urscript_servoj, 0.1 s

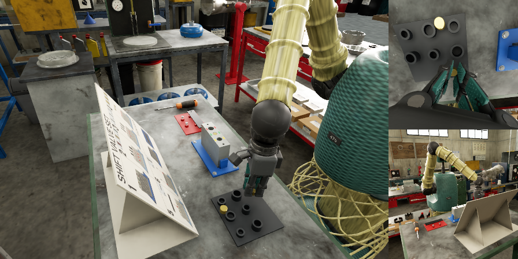R joints 147 -3 42 107 -26 -49 74, 603 144 44, 0 0 -100, -30 -95 0, 13. Torso joints 480. Camera 876 511 554, -21 -78 -59, -97 26 1
servoj([2.5630, -0.0587, 0.7383, 1.8589, -0.4600, -0.8506, 1.2924])
rq_move(226)
set_torso([0.480])

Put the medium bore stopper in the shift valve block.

servoj([2.5942, 0.0042, 0.7446, 1.8567, -0.4664, -0.9173, 1.2667])
rq_move(234)
